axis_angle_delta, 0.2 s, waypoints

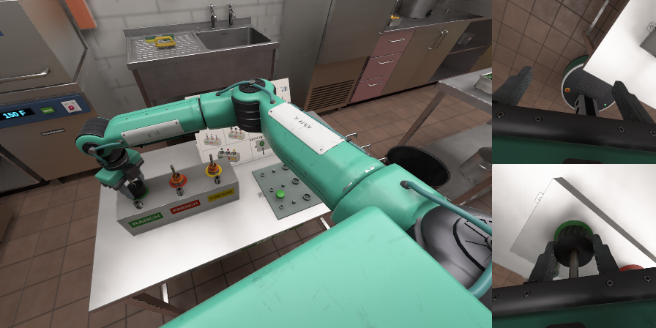R 594 112 137, 0 0 -100, 68 -73 0, 47. L 449 393 275, 0 0 -100, 26 -97 0, 110. Base. Head -27 48. Camera 125 -33 648, 59 -31 -75, -46 -89 0

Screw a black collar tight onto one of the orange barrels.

right position: -0.1 0.0 0.0; rotation: 0.00 0.00 -1.00 26.5; gripper: 3.9
left position: 0.0 0.0 0.0
base: 0.0 0.0 0.0
head: 0.1 0.0
